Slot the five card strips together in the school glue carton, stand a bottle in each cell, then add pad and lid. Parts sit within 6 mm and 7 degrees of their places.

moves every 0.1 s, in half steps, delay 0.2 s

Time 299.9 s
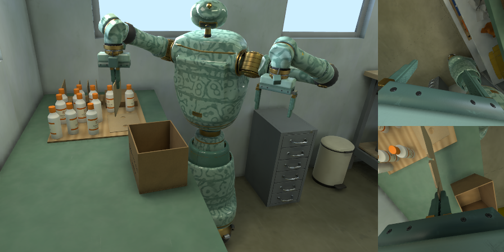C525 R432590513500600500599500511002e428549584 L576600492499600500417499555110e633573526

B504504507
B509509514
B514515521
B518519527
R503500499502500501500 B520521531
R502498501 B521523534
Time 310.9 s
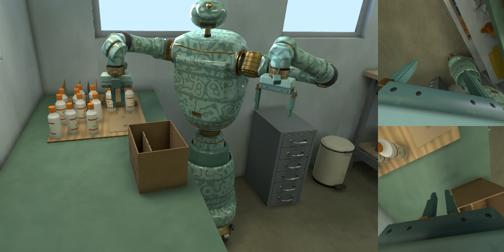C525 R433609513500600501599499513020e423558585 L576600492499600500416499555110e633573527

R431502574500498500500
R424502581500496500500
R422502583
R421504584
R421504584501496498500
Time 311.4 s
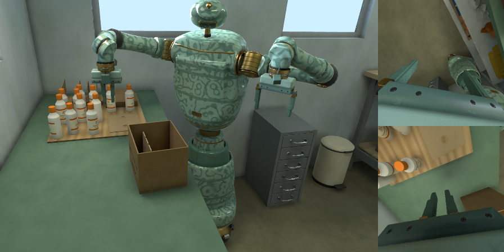C525 R418609529500600501599500515020e408558600 L576599492499600500416499555110e633573527

R421502584
R424502584502496501500
R424502584
R422502583500496500500
R421502584
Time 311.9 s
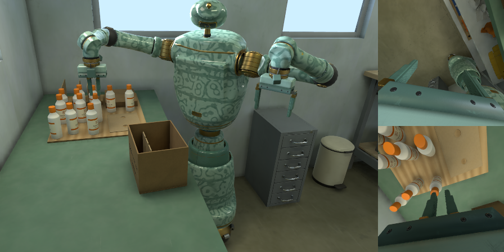C525 R397610550500600500598500518020e398559623 L576599492499600500416499555110e633573527

R421504584502498501500
R424504581502498501500
R425504582502496501500
R422502583
R421502584500496500500
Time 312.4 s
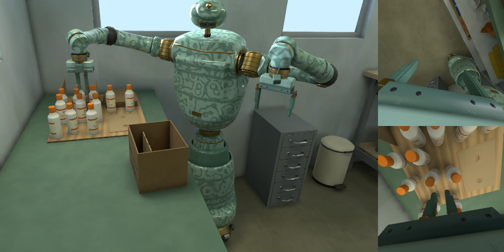C525 R377612572500600500598500520020e395561642 L576599492499600500416499555110e633573527

R422502583
R425504582502498501500
R425504582502496501500
R424502581
R422502583502498501500
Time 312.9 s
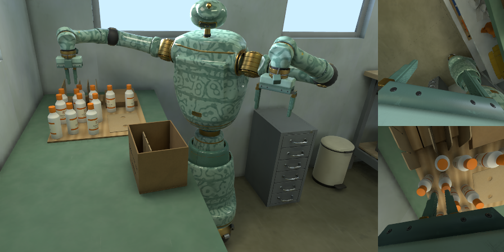C525 R357613593500600500597500523020e395563655 L576599492499600500416499555110e633573527

R426502581502498501500
R430504576499496502500
R439506565
R452508550502498501500
R471514529
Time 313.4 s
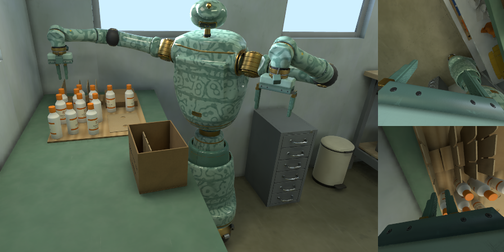C525 R337613614501600499597500526020e395565657 L576599492499600500416499555110e633573527

R485524514
R495526504
R497522501
R499514497
R501510498
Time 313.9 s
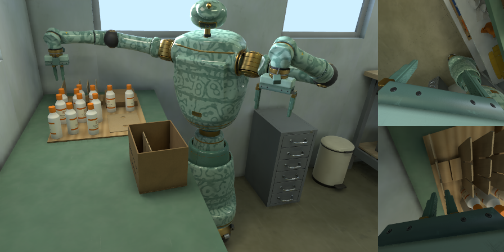C525 R330618622501600500596499527020e395567654 L576599492499600500416499555110e633573527

R502506501
hold
R500500500
hold
hold
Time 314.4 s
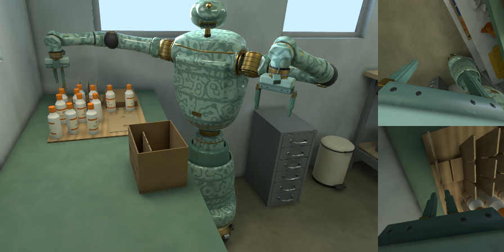C525 R330621622500600500596500527020e394568654 L576599492499600500416499555110e633573527

hold
hold
hold
R501500503
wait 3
R502506501
R502516501
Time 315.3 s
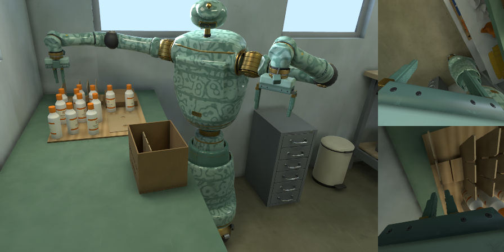C525 R330621622500600500596500527020e394568654 L576599492499600500416499555110e633573527

R502530501
R502538501500498500500
R503540502
R503536502
R502526501
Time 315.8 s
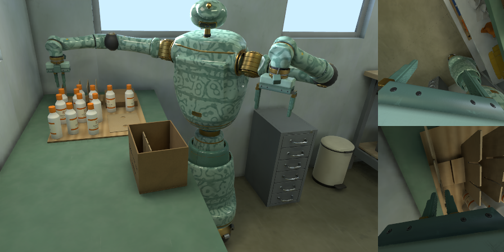C525 R330628622500600500596500528020e394570655 L576599492499600500416499555110e633573527

R500516500
R500506500
R502502501
hold
R500500500499500502480
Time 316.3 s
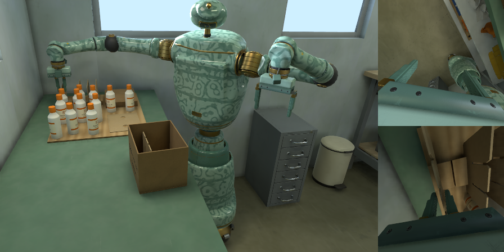C525 R330633622500600500596500528020e394572656 L576599492499600500416499555110e633573527

hold
R502498501
hold
hold
hold
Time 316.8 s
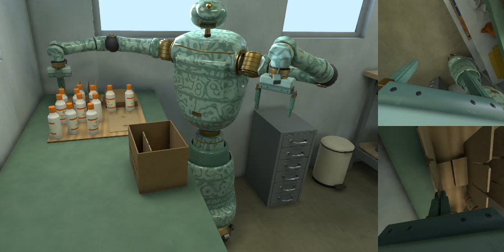C525 R331633622500600500596500528002e394573656 L576599492499600500416499555110e633573527

R500486500
R500470500
R506446499
R511426498
R523410491
R537400484
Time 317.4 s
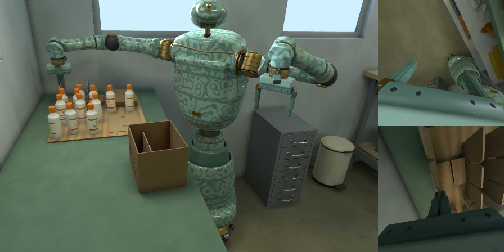C525 R331627622500600500596501528002e395570657 L576599492499600500416500555110e633573527

R546394483
R547394481
R550402476
R556412468e508456496
R565438450501502498500
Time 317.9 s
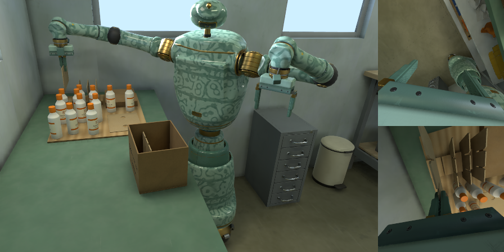C525 R339602618499600499596501528002e397562661 L576599492499600500416500555110e633573527

R575464432
R580484421499504497500
R582494418499504497500
R583498416499504497500
R583498416498504499500
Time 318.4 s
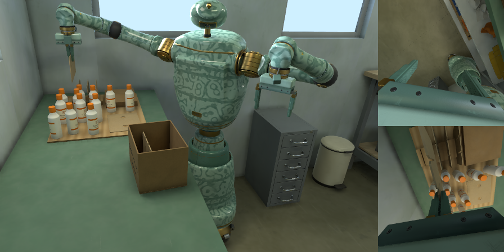C525 R357588604499600500597501526002e398555660 L576599492499600500416500555110e633573527

R586498416498504499500
R585500417
R584500414499504497500
R584498414498504499500
R584498414498504499500
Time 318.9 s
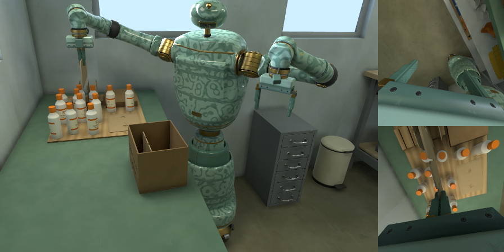C525 R378587583499600500597501523002e397553650 L576599492499600500416500555110e633573527

R584498414498504499500
R584500414
R586500416498504499500
R586500416498504499500
R584498414498504499500
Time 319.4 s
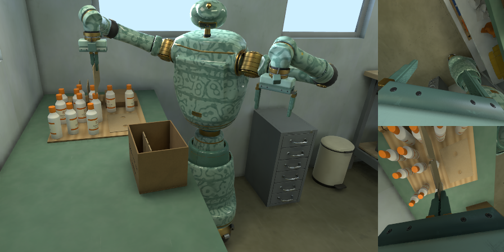C525 R400587561499600500598500519002e399550631 L576599492499600500416500555110e633573527

R584500414500504500500
R584500414500504500500
R586500416498504499500
R585498417
R581500419498504499500
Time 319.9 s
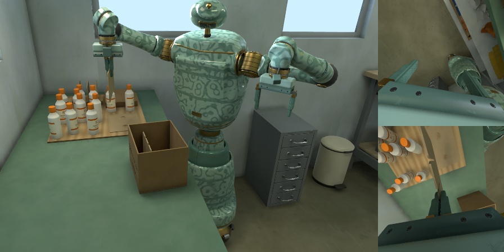C525 R421587539499600501599500515002e407548608 L576600492499600500416500555110e633573527

R579500423
R566500434
R552500448497502501500
R534508467
R518516483
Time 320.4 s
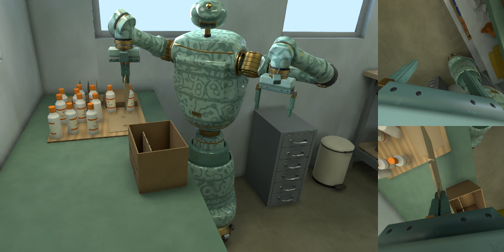C525 R442586518500600501599500513002e427547585 L576600492499600500416500555110e633573527

R506516494
R501512498
R500506500
hold
R502500501
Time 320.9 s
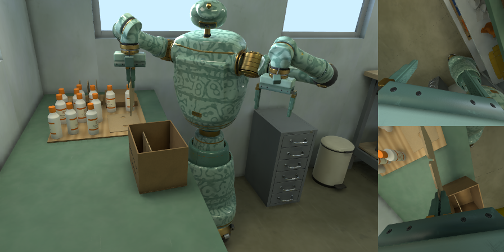C525 R446589514500600500599500512002e429549583 L576600492499600500416499555110e633573527

hold
hold
B501501501
B504504506
R500500500 B509509513
B514514521
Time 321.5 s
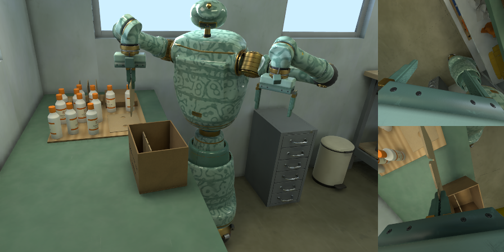C525 R446590513500600500599500513002e429550582 L577599492499600500416500554110e634573527

B517518526
B520521530
B522523534
B523524535
B522524534
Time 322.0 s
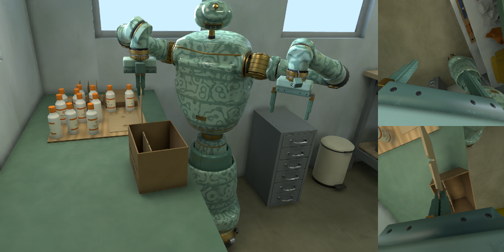C525 R459590495500600500598500521002e435550565 L591599485499600500412500547110e643573525

B521522531
B518518526
B514515521
B509510514
B505505507
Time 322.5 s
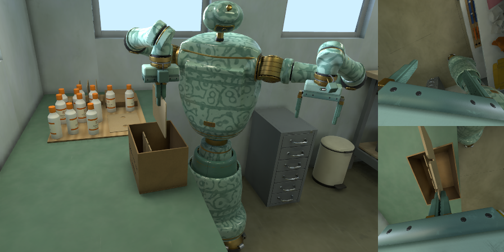C525 R479590471500600500595500532002e448550535 L611600476499600500407499537110e660573523

hold
hold
hold
hold
hold
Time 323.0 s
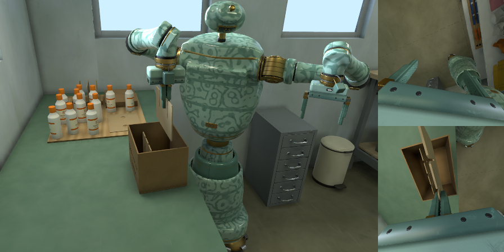C525 R482590469500600500594500533002e450550533 L614599476499600500406499535110e662573522

hold
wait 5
R500498500
hold
hold
hold
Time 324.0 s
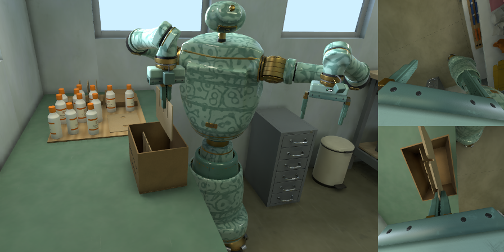C525 R482590469500600500594500533002e450550533 L614600476499600500406499535110e662573522

R501510503
R499520504
R497528508501500498500
R497530508
R499524504
R501516503
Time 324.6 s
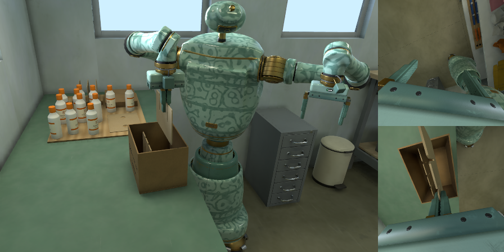C525 R481594470500600500594500533002e448552533 L614600476499600500406499535110e662573522

R501512503
R499512502
R499512502
R500512500
R502522501
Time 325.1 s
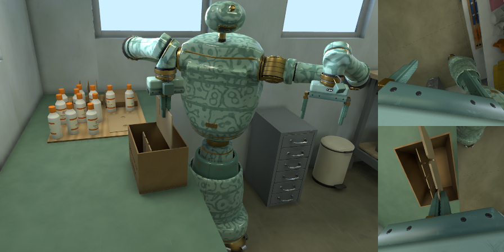C525 R481599470501600500594499533002e446555532 L614599476499600500406499535110e662573522

R502536501
R499548502
R499554502
R500554500500500500500
R500554500
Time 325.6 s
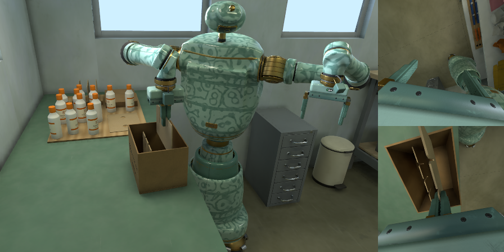C525 R481608470501600500594499533002e444559532 L614600476499600500406499535110e662573522

R499554502
R499556502
R499556502
R500554500
R500548500
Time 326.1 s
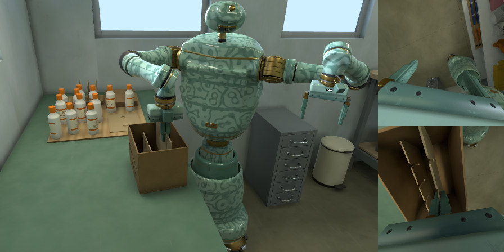C525 R481623470501600501594499533002e442568531 L614599476499600500406499535110e662573522

R502540501
R501528503
R499518502
R500510500
R500504500500500500510
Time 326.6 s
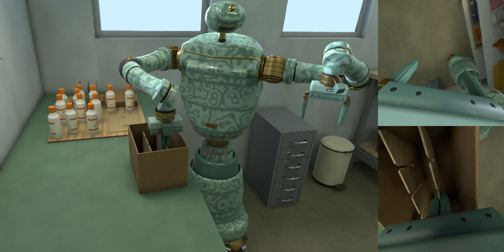C525 R481634470501600500594499533002e442576531 L614600476499600500406499535110e662573522

R502500501500500500507
hold
hold
hold
R499496502
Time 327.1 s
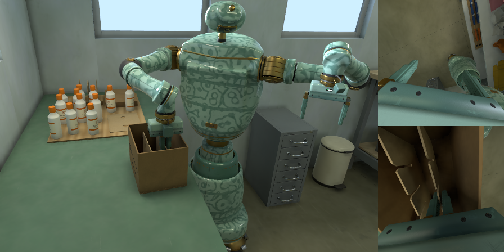C525 R481634470501600501594499533008e442576531 L614600476499600500406499535110e662573522

R499494502
R500490500
R500490500
R500488500
R499486502
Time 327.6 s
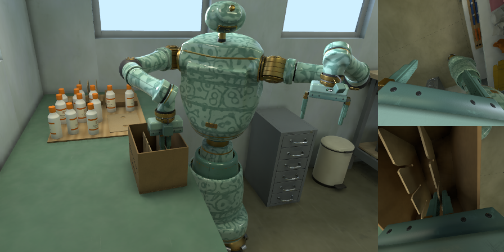C525 R481633470501600501594499533008e442575531 L614600476499600500406499535110e662573522

R499486502
R502488501
R502488501
R502488501
R499490502
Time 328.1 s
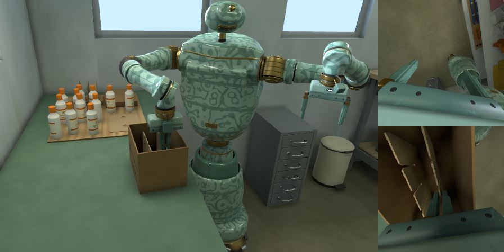C525 R481630470501600500594499533008e442573531 L614600476499600500406499535110e662573522

R499492502
hold
hold
hold
R500500500500500500507
hold
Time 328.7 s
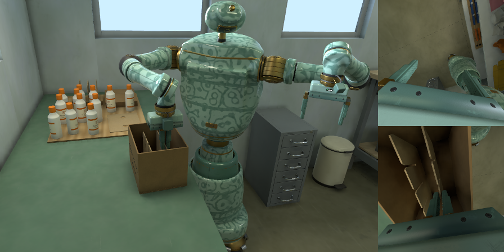C525 R481628470501600501594499533008e442572531 L614600476499600500406499535110e662573522

hold
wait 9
R501490503
R501482503
R500470500
R500460500500500500505
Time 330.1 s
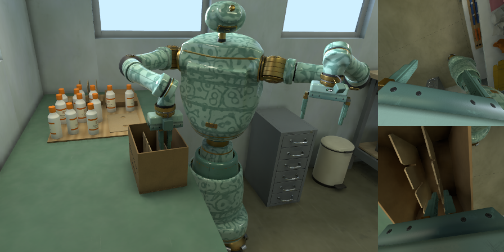C525 R481628470501600501594499533015e442572531 L614600476499600500406499535110e662573522

R502446501e504474501
R501438503e504472501
R499440502e507470500
R500450500e509470501
R500466500
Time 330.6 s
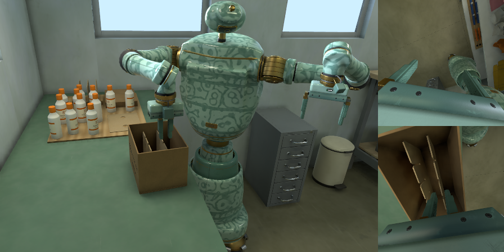C525 R481617470501600500594499533020e443566531 L614600476499600500406499535110e662573522

R501480503
R499490502
hold
hold
hold
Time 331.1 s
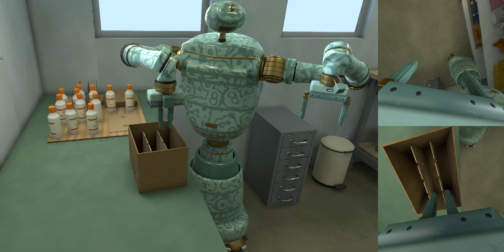C525 R481609470501600501594499533020e444561532 L614600476499600500407499535110e662573522

B500500498
B501501490
B502501478
R500500500 B503502466
B504502455
B505503445
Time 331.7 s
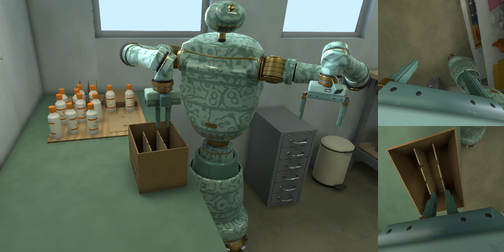C525 R476609472500600501596499529020e441561537 L609600472499600500408499539110e657573515

B506503436
B506503430
B507504424
B507504421
B507504419
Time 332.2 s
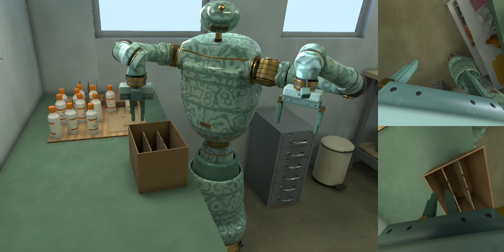C525 R453609485501600500599499510020e431561553 L583600459499600500417499556110e641573493

B507504419
B507504420
B507503424
B506503431
B505503438
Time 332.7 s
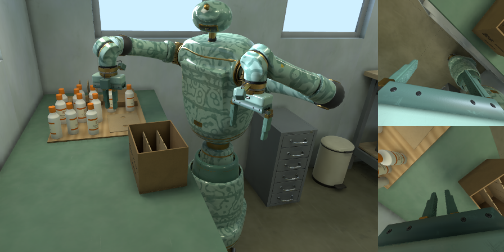C525 R424609511501600500598499481020e423561583 L541600450499600500437499578110e606573465

B505503447
B504502456
B503501467
B502501479
hold
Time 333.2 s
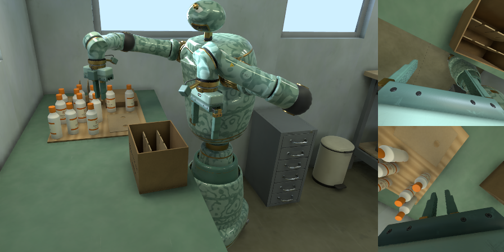C525 R408609537501600500591499459020e423561608 L508600451499600500456499590110e574573451

hold
hold
hold
hold
hold
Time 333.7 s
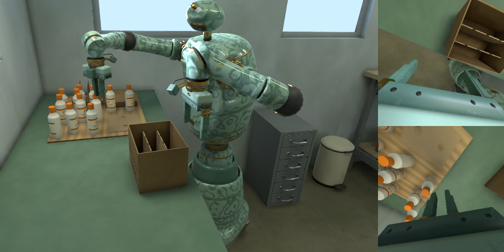C525 R406609540501600500590499457020e423561610 L505600451499600500458499591110e571573450

R497500512500498500500
R492500530500494500500
R480502559500488500500
R472502580500484500500
R467504599500480500500
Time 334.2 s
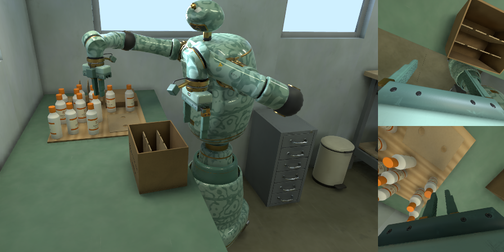C525 R404609546501600500592500461020e421561616 L505600451499600500458499591110e572573450

R464504606500478500500
R464504611500478500500
R464504611501478498500
R463504612503478499500
R461504611503478499500
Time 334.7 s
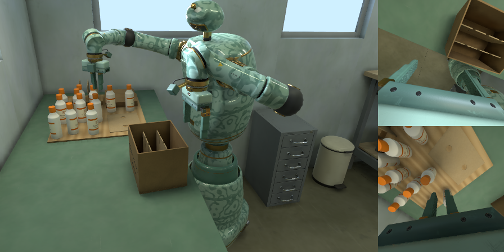C525 R396610570500600499597500478020e419561636 L505600451499600500458499591110e572573450

R462504610500478500500
R464506611500478500500
R464504611502478501500
R463504608503478499500
R462504610503478499500
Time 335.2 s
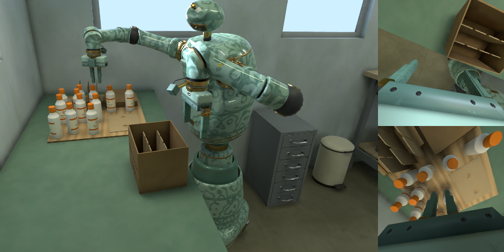C525 R386612599500600499600500498020e423561659 L505599451499600500458499591110e572573450

R463506608500478500500
R465504609500478500500
R466504605502480501500
R471506589502482501500
R475508573502486501500
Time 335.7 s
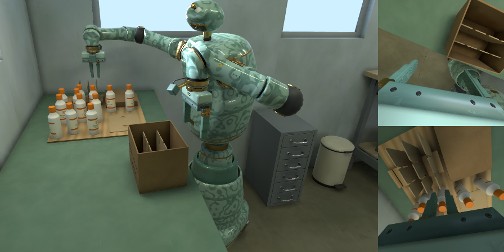C525 R376613627501600499598500518020e430563674 L505599451499600500458499591110e572573450

R483514547502490501500
R492524523
R499528509
R501524503500500500500
R502518501
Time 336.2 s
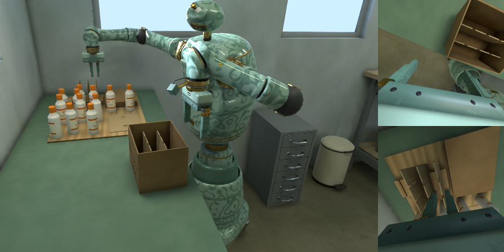C525 R371618641500600500596500527020e433565679 L505600451499600500458499591110e572573450

R500510500
R500506500
hold
hold
hold
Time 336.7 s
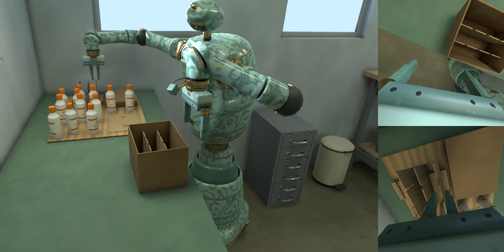C525 R371621641500600500596500527020e433566679 L505599451499600500458499591110e572573450

R501508498
R503518499
R503530499
R503538499
R503542499500498500500
R503540499
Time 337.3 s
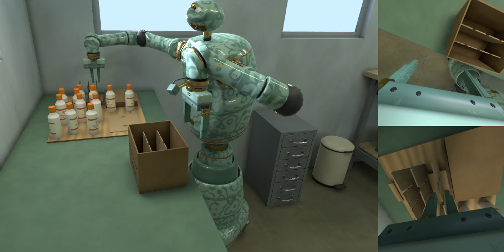C525 R372627640500600500596500527020e433569680 L505599451499600500458499591110e572573450

R503530499
R503518499
R501508498
hold
hold
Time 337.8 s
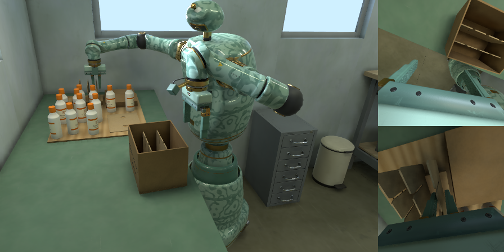C525 R372634640500600500596500528020e432571680 L505599451499600500458499591110e572573450

R502498501501500498480
hold
R500498500500500500500
R500500500
hold
